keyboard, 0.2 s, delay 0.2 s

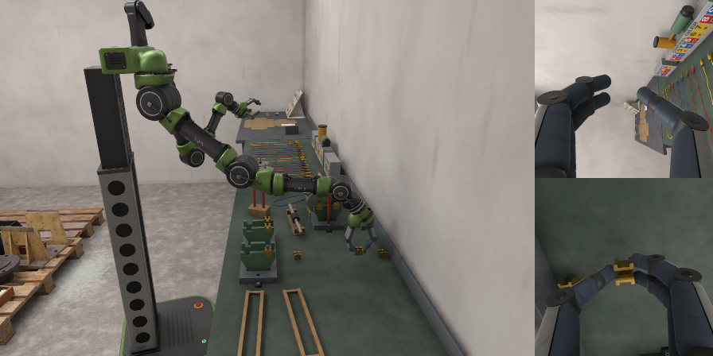R 310 688 1117, 0 99 -12, -100 0 3, 15, tips 0 -16 144, 12 16 146, -12 16 146. L -63 341 2073, 76 2 65, -2 100 -1, 30, tips 0 24 145, 12 -23 146, -12 -23 146. Base. Camera 1600, -1 35 94, 100 2 0

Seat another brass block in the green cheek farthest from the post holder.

R> r1 x15 L> x1
